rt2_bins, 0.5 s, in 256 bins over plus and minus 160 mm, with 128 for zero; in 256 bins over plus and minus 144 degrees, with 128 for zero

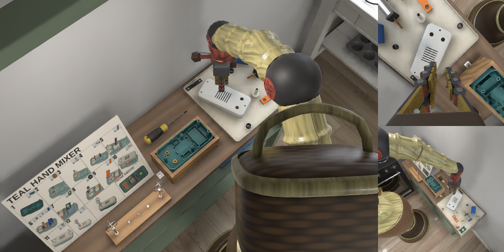R 609 0 189, -3 -6 -100, -93 37 0, 17. Base. Camera -38 339 1439, 39 -13 -91, -33 -94 -1

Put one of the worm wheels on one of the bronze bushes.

0 182 52 120 129 127 128 222 128 128 128
